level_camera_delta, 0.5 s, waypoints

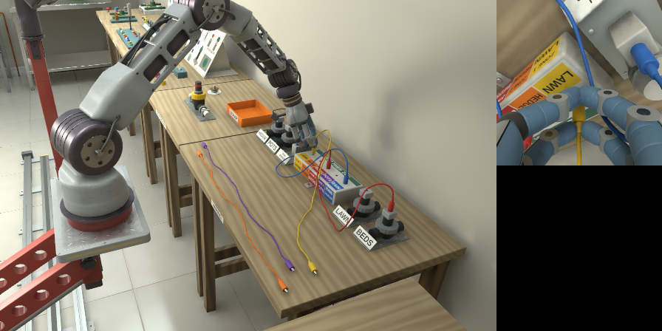R 216 665 1267, 40 91 -11, 28 0 96, 0, tips 18 -3 145, 18 5 146, -18 8 147, -18 -9 146. Base. Camera 1602, 1 51 86, 100 -2 0

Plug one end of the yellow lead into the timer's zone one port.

R499504499500500500500t500533475i500453458m500452458r500548460 B500500500
